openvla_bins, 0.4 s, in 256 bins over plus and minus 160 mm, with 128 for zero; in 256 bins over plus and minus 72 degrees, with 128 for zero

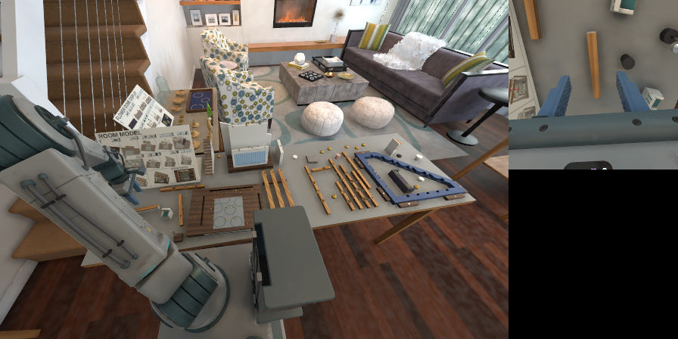R -498 112 721, 0 66 75, 26 72 -64, 56. Base. Head -97 49. Camera 738, 0 -66 -75

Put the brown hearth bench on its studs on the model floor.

144 126 131 128 128 128 130 128 128 128 128 128
